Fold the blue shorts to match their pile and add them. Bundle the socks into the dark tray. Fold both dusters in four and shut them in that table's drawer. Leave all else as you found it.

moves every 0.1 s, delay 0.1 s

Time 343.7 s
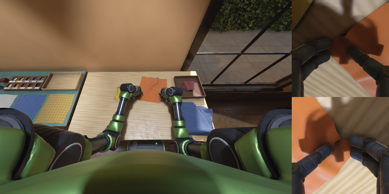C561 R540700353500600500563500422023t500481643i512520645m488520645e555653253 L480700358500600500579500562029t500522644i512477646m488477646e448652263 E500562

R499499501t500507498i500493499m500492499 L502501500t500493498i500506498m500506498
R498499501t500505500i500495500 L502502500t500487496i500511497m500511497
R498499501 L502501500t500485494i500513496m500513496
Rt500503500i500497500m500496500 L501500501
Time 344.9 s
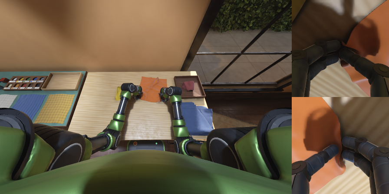C561 R539700354500600500563500422005t500488644i512511646m488509645e555653254 L481700359500600500579500562000t500508642i512491644m488491644e448651264 E500562

Rt500498501 Lt500503502
Lt500510503i500494502m500494502
Rm500503501 L501501499t500511503i500493502m500493502
Lt500512502m500493501
Lt500510502i500495501m500494501
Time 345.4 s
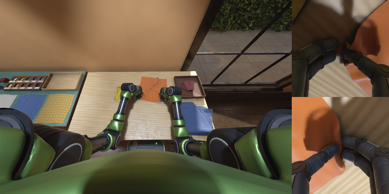C561 R539700354500600500563500422006t500488644i512512646m488510645e555653254 L482700359500600500579500562013t500515645i512485646m488485646e448651264 E500562

Lt500508502m500495501
Lt500506502
hold
Rt500500501m500501500 L499502499t500505501i500497500m500497500
Rt500504499i500496499m500497499 L499501499i500499500
Rt500510496i500492497m500493498 L499499499t500507501i500498500m500496500
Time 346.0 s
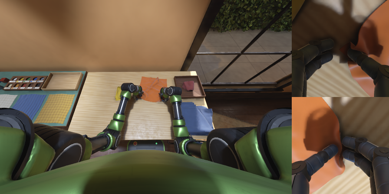C561 R539700354500600500563500422006t500488644i512512646m488510645e555653254 L482700359500600500579499562022t500520646i512482647m488481647e448651264 E500562

R500501499t500513494i500489496m500490496 L500495499m500499500
Rt500511495m500491497 L500492499t500507501i500497500m500499500
R500500499i500493497 L500489499t500502500
L500488499t500501500i500495500m500496500
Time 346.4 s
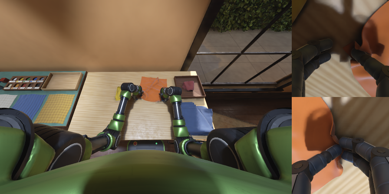C561 R539700354500600500563500422000t500494642i512506644m488507645e555653254 L481698358500600500579500562031t500527646i512480647m488478647e448651264 E500562

R500500499 L500488499t500500499i500495500
Rt500509496i500493497 L500489499i500495500m500496500
R500499499 L499489499t500507500i500490500m500491500
L499491498499500501500t500502500i500497500m500496500
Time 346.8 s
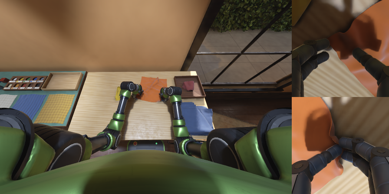C561 R539700354500600500563500422000t500494642i512506644m488507645e555653254 L481695358500600500579500562036t500528646i512474647m488475647e448651264 E500562

R500498499m500491496 L498496497t500509500i500491500m500490500
L499500497
L499502497
hold
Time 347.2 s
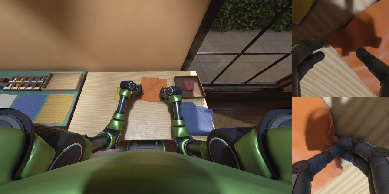C561 R539699353500600500563500422000t500494642i512506644m488507645e555653254 L481693358499600499579501562052t500535646i512466647m488466647e448651264 E500562

hold
hold
L500501500
L500503501m500501500
L501505502
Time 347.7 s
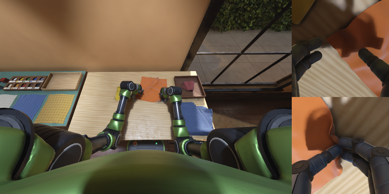C561 R539699353500600500563500422000t500494642i512506644m488507645e555653254 L481694358499600499579501562057t500537646i512464647m488463647e448651264 E500562

L501507503500501500500t500499500i500501500
L502509502
L501510502
L501510501
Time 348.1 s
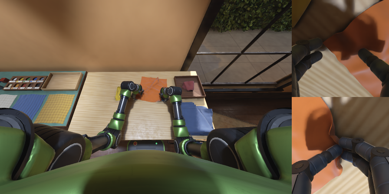C561 R539699354500600500563500422000t500494642i512506644m488507645e555653254 L481696359499600499579501561056t500537646i512464647m488464647e449651265 E500562

L500509500501501500500
L500508499
L500506499
L500504499
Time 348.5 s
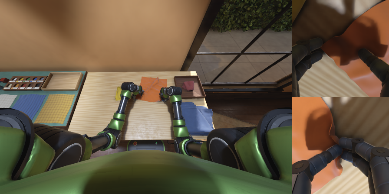C561 R539699354500600500563500422000t500494642i512506644m488507645e555653254 L482699359499600500580501560055t500537646i512465647m488464647e449651265 E500562

hold
L500502499499500500500t500495499i500504499m500504499
L501502500t500490498i500508498m500508498
Lt500485497i500512498m500512498
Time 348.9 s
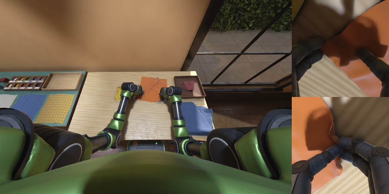C561 R539699354500600500563500422000t500494642i512506644m488507645e555653254 L482700360500600500580500560052t500535645i512466647m488465647e449651265 E500562

L501502500t500483497i500513498m500513498
L501501499t500486497i500512498m500512498
L502500500t500490498i500509499m500510499
Lt500496500m500505500
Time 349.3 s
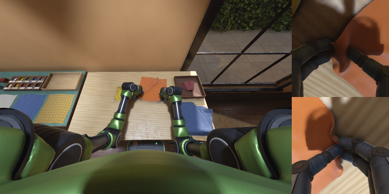C561 R539699354500600500563500422000t500494642i512506644m488507645e555653254 L482700360499600499580501560021t500517642i512480644m488479644e449651265 E500562

L502499501t500500502i500502501
L502499501t500504502i500498501m500498501
L502499501t500507503i500496502m500496502
L502500500t500509503i500494502m500495502
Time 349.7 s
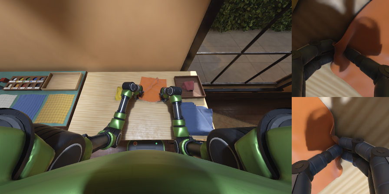C561 R539699354500600500563500422000t500494642i512506644m488507645e555653254 L483700360499600499580501560017t500516643i512482645m488482645e449651266 E500562

L502500500t500506503i500497502m500498502
L502501500i500499501m500499501
L502502501t500501501i500502500m500502500
L502502501t500496499i500505499m500505499
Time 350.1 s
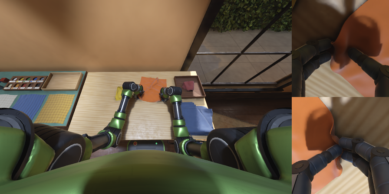C561 R539699354500600500563500422000t500494642i512506644m488507645e555653254 L484700361500600499580501560025t500520645i512478647m488478647e449651267 E500562

L502502501t500490497i500510497m500510497
Lt500486495i500513496m500513496
Lt500489496i500509497m500509497
Lt500496499i500504499m500504499
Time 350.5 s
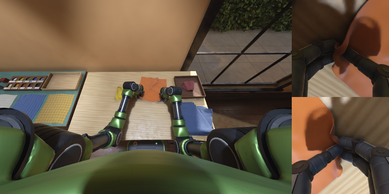C561 R539699354500600500563500422000t500494642i512506644m488507645e554653254 L484700361499600499580501560004t500509641i512489644m488488644e449651267 E500562

Lt500502502i500500501m500500501
Lt500504503i500498502m500498502
Lt500504503i500497502m500497502
Lt500504502
hold
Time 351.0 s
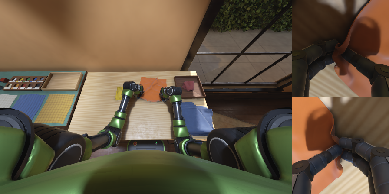C561 R539699354500600500563500422000t500494642i512506644m488507645e555653254 L484700361499600499580501560004t500510643i512489645m488488645e449651267 E500562

Lt500503502i500499501
Lt500503502m500499501
Li500499501
Lt500502501
L500501499t500497499i500504499m500504499
L500500499t500492496i500508497m500509497
Lt500488495i500511496m500512496
R500498499 L500498499i500509496
